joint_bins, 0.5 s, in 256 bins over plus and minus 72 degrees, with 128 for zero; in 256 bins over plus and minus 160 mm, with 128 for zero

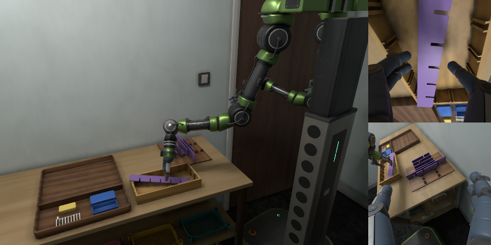R joints -15 -6 112 -104 93 -136, 433 84 1080, 38 79 -48, 83 -52 -19, 126, tips 0 -75 146, 12 74 147, -12 74 147. L joints 57 14 72 -39 -83 -78, 300 670 850, 11 12 -99, -87 49 -4, 62, tips 0 40 145, 12 -39 147, -12 -39 147. Torso joints 749. Base. Camera -676 1205 1592, 77 -51 -39, -56 -83 -2

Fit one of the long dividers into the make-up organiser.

128 128 128 128 128 128 255 128 128 128 128 128 128 128 128 128 128 131 116 127 135 134 125 128 128 128 128 128 128 128 128 128 128 128 128 128
